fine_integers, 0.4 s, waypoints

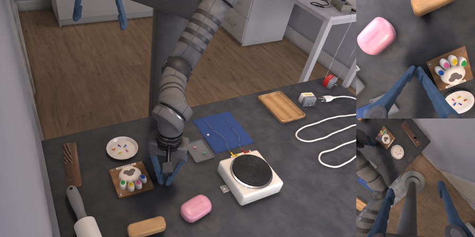R 416 0 348, 0 0 -100, 31 -95 0, 124. L 557 330 14, 2 1 -100, 33 -94 -1, 2. Camera 1079 591 773, -68 -32 -67, -50 86 9
41617,46,34814,30997,5000,2,12400,55739,33006,1420,-30877,-5217,-299,161

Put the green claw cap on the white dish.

41613,34,34812,30995,5001,1,12400,51690,27865,2908,-31258,1352,-3622,88
